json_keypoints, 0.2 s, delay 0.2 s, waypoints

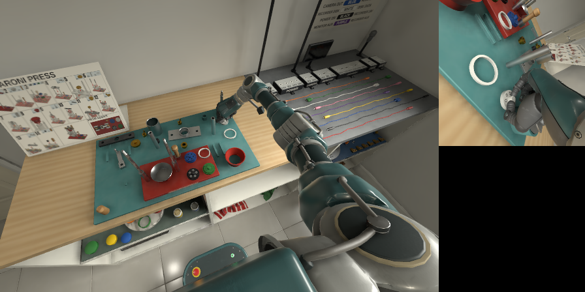R 651 -252 20, 29 11 -95, -19 98 5, 2, tips 18 34 106, 18 58 108, 7 44 67, -10 41 60, -21 40 54. Base. Camera 121 -30 640, 53 -20 -83, -36 -93 0
{"arm": {"points": [615.4, -264.5, 134.0, 652.7, -262.8, 19.4, 648.4, -241.1, 20.5], "thumb": [17.7, 33.8, 105.9], "index": [18.3, 58.4, 107.6], "middle": [6.5, 43.6, 67.1], "ring": [-9.7, 40.7, 59.9], "little": [-21.3, 40.3, 54.0]}, "base": [0.0, 0.0, 0.000]}

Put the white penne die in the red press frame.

{"arm": {"points": [611.0, -263.7, 178.7, 648.2, -260.4, 64.2, 644.2, -240.9, 65.2], "thumb": [18.3, 36.7, 104.2], "index": [19.1, 55.2, 105.7], "middle": [6.5, 43.5, 67.0], "ring": [-9.8, 41.2, 59.4], "little": [-21.0, 40.2, 53.2]}, "base": [0.3, -0.2, 0.000]}
